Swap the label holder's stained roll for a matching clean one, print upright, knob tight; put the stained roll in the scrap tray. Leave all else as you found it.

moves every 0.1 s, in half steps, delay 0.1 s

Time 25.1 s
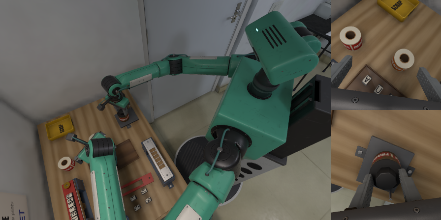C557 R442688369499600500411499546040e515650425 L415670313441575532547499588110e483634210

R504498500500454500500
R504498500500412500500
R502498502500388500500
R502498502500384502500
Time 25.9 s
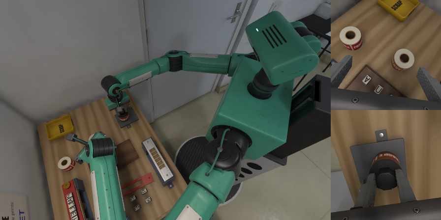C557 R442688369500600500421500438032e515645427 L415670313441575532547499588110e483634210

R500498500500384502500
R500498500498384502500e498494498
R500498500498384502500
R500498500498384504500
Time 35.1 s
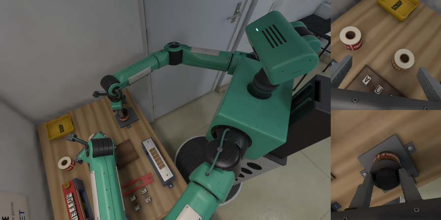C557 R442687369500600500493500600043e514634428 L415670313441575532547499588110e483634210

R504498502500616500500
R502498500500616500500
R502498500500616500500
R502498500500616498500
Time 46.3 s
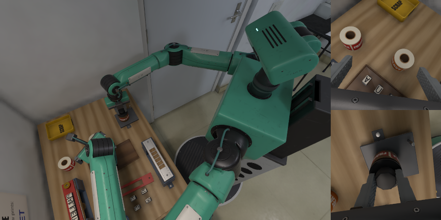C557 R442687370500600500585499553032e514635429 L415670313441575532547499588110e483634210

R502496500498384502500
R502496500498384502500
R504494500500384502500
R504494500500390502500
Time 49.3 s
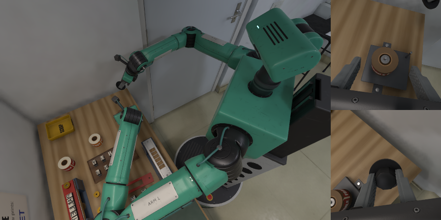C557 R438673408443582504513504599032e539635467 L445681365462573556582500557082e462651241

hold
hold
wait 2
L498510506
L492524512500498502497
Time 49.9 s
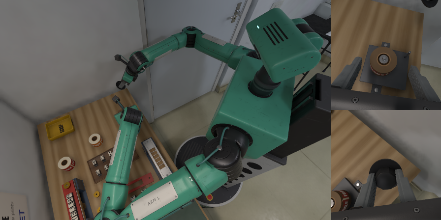C557 R438674408443582505513503599032e539635467 L445682365462574556583500556079e461651242

L486542520
L483552526
L483552526
L485544522
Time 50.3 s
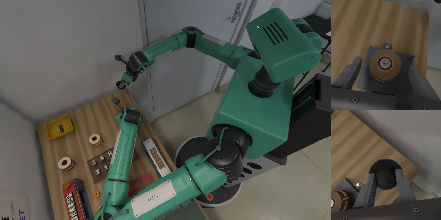C557 R438673408443582505513503599032e539635467 L442690369461573556582500557079e461655245

L488534518502500500494
L494526514
L498512508
hold
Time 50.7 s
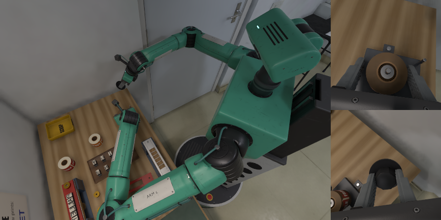C557 R438673408443582505513503599032e539635467 L439698372461573556582500557070e461660248

L502498500
L502498500500498502482
hold
L504498500500500500500
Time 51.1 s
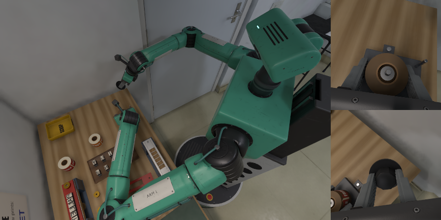C557 R438673408443582505513503599032e539635467 L439698373460573556582500558057e461661249

hold
L502498500500500500493
L502498500500500500504
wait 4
L502480500e494486504
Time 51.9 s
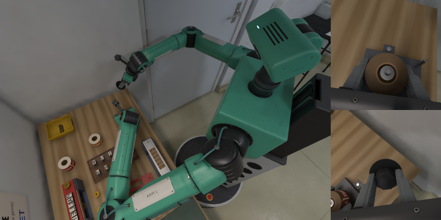C557 R438673408443582505513503599032e539635467 L439698373461573556582500557058e461660249

L502458500
L502432502
L500416500
L482412496500496502500
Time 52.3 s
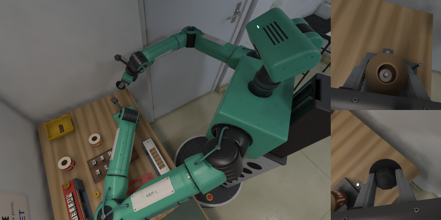C557 R438674408443582505513503599032e539635467 L439691373461573556582500557058e460657249

L460424491500492500500
L428456486500486500500e490470506
L400484480500482500500e494480502
L389498477500480500500
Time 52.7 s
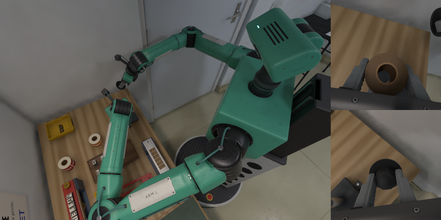C557 R438673408443582505513503599032e539635467 L430677371458573554579500562058e458650249

L389498475500478500500
L391500475500478502500
L389500475500478502500
L389500475500480502500
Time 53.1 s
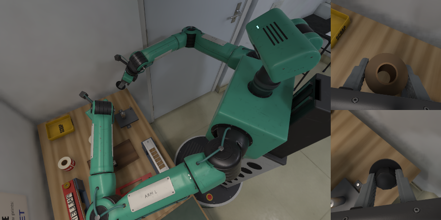C557 R438673408443582505513503599032e539635467 L407677366451573547568500573058e457649250

L389498477500480502500
L389500477500478502500
L391500477498478502500
L393508477498480500500
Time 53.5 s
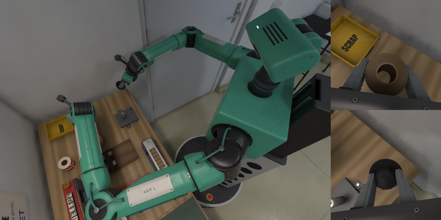C557 R438673408443582505513503599032e539635467 L383678361444573539557500582058e455649256

L399518478500484500500
L408532480500488502500e489502550
L422538484
L444534491500496502500
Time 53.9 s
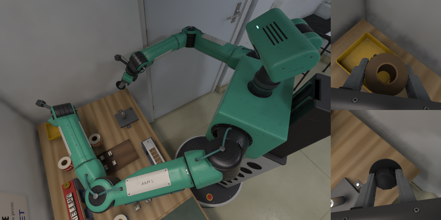C557 R438674408443582505513503599032e539635467 L361682356441574532547500588058e452648266

L466528493
L486514498
hold
hold
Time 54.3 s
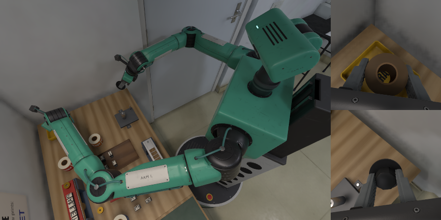C557 R438674408443582505513503599032e539635467 L352689354440574531545500589058e452650271

hold
L500510502
L498524502
L498536502
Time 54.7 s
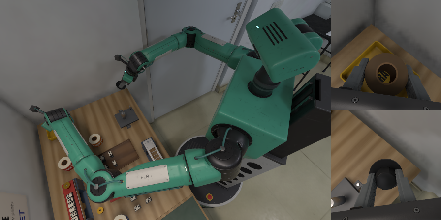C557 R438673408443582505513503599032e539635467 L352689354439573531545500589058e452650271

L498538500
L500534502
L502524502
L504516500
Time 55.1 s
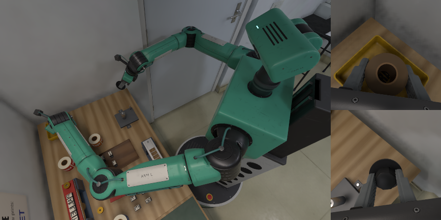C557 R438674408443582505513503599032e539635467 L351698355440574531545500589058e452653273

L504514500
L504508500
hold
L502502500
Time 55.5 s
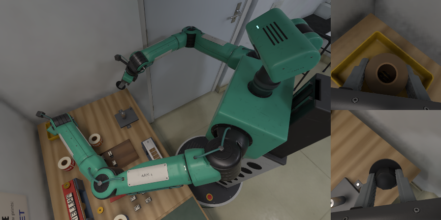C557 R438673408443582505513503599032e539635467 L351700355439573531545500589058e453655274

hold
L502496500
hold
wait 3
L504498500500500500510
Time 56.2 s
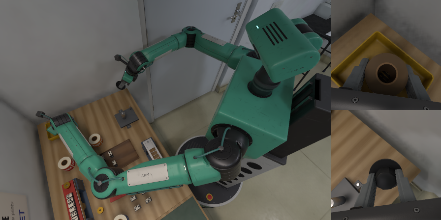C557 R438674408443582505513503599032e539635467 L351700355439573531545500589058e453655274

hold
hold
hold
L504492500
L508480498
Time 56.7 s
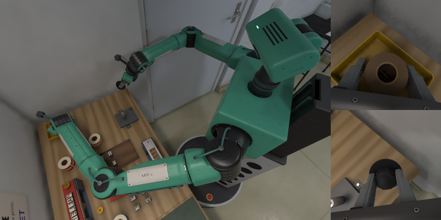C557 R438673408443582505513503599032e539635467 L351701355440573531545500589068e453655274

L514464494
L522444489
L530432481500496500503
L537438469500484500500
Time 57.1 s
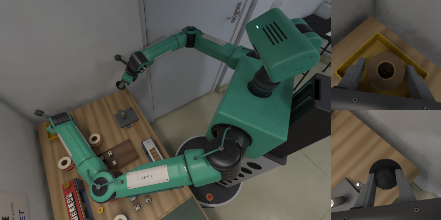C557 R438674408443582505513503599032e539635467 L353694353439573531545500589068e452653270

L543456457500474500500
L543478451500468500500
L543492447500466498504
L541496449500464498500
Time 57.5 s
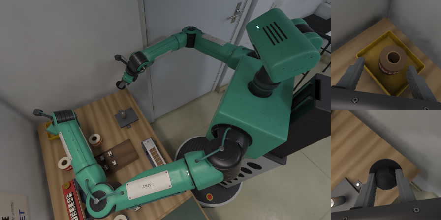C557 R438673408443582505513503599032e539635467 L361685345435573521530500595071e454650260

L541496447500464498500
L543498447500464498500
L543498447500464498504
L543496449500464498500
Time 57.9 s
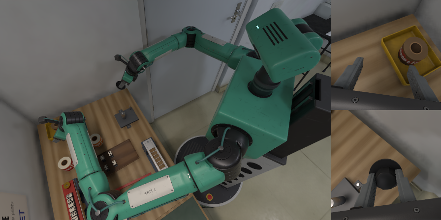C557 R438673408443582505513503599032e539635467 L369685334433574504505499600075e456650253

L543496449500464498500
L543496449500464498500e504496486
L543496447498464498505
L543496447498464498500
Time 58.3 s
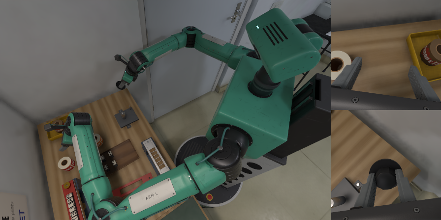C557 R438674408443582505513503599032e539635467 L378685323435575487479499598079e458650248

L543498449500464498500
L541496451500466498500
L539496457500470498500
L531496469500478500500
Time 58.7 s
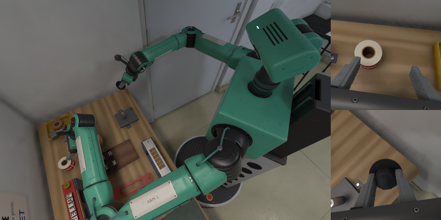C557 R438673408443582505513503599032e539635467 L386684312441575471455500589084e460650244

L520498480500486500503
hold
L504496498
hold
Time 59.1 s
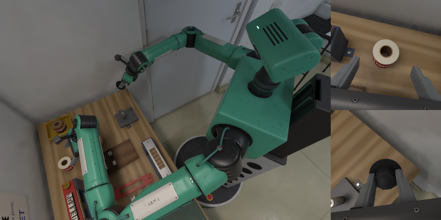C557 R438673408443582505513503599032e539635467 L391684307445576464445500584087e461650243

hold
hold
hold
L492512494498498500496
L482528488498498500491
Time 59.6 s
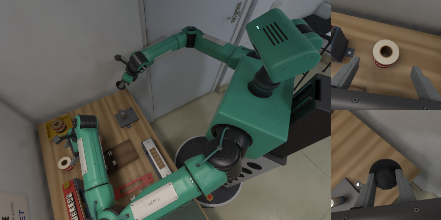C557 R438673408443582505513503599032e539635467 L390684307445576464445500584087e461650243

L472546479
L467554475500500500496
L465556473
L469548477500500500496
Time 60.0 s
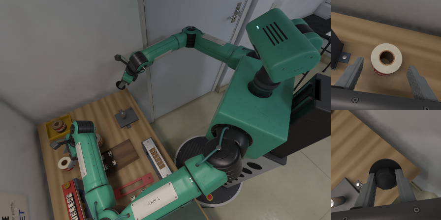C557 R438674408443582505513503599032e539635467 L385693303446576463444501583074e461653242

L476538483
L484528488
L494514494
hold
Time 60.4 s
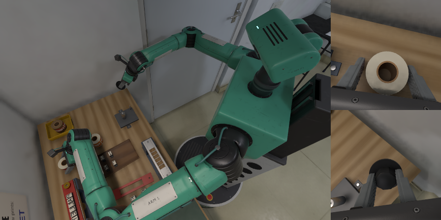C557 R438674408443582505513503599032e539635467 L379702299446576463444501583070e462655243

hold
L502496500500498500482
hold
hold
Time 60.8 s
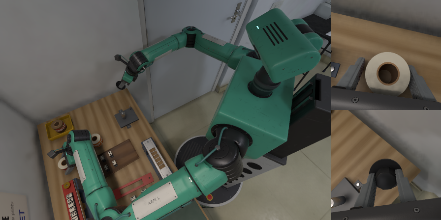C557 R438673408443582505513503599032e539635467 L379703299446576463444501583067e462655243

hold
hold
L504496500500500502494
hold
hold
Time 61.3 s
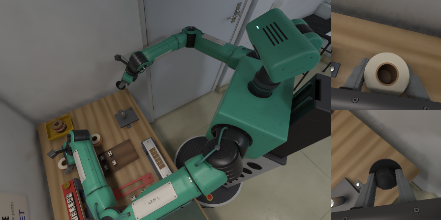C557 R438674408443582505513503599032e539635467 L379703299446575463443500582057e462655243

hold
hold
hold
L500496500
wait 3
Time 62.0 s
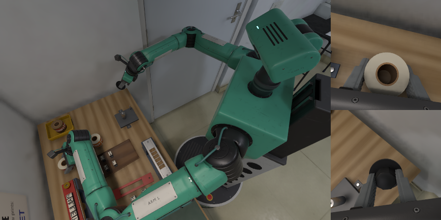C557 R438674408443582505513503599032e539635467 L378703299446575463443500582057e462655243

L504478500
L504456500
L502426500
L504408504500504500500
